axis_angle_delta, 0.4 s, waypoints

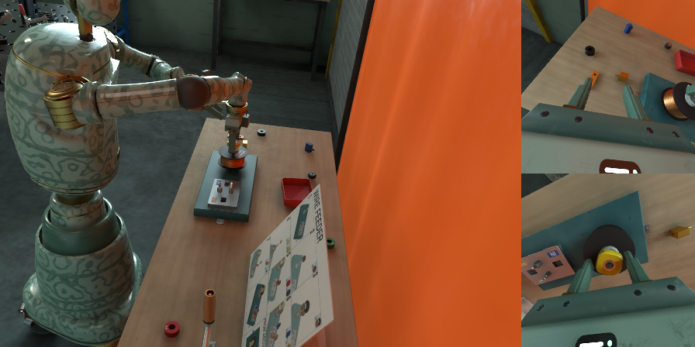R 541 -15 118, 0 0 -100, 30 95 0, 56. L 505 206 128, 79 0 -61, 1 -100 1, 56. Base. Camera 384 -1373 886, 16 83 -54, 99 -13 9

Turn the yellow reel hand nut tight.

right position: 0.0 0.1 -0.1; rotation: 0.00 0.00 1.00 49.4
left position: -0.1 0.0 0.0
base: 0.0 0.0 0.0
